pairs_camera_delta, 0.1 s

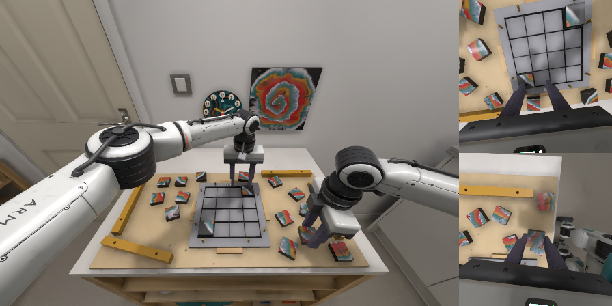R 230 230 437, 0 79 61, -10 61 -79, 45. L 46 115 597, 0 79 61, -100 0 0, 55. Base. Head 0 38. Camera 1373, 0 -79 -61

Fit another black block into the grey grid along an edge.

R: position x=-43 y=-16 z=+17 rotation rx=+0.1 ry=+11.4 rz=+8.5 grip=-8 | L: position x=-56 y=-6 z=+6 rotation rx=-0.3 ry=+0.1 rz=-0.2 grip=+7 | base forward=+0 left=+0 turn_left=+0.0 | head pan=-0.1 tilt=+0.0
